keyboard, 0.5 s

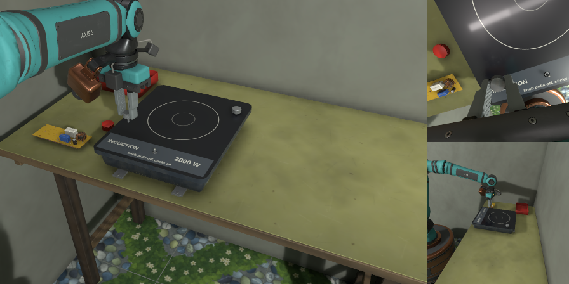R -196 517 817, -2 100 -4, 87 0 -49, 23. Base. Camera 639, 1 59 80, 100 -1 0

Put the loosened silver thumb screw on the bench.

> d107 r3 w26 k9 e25 j8 x23
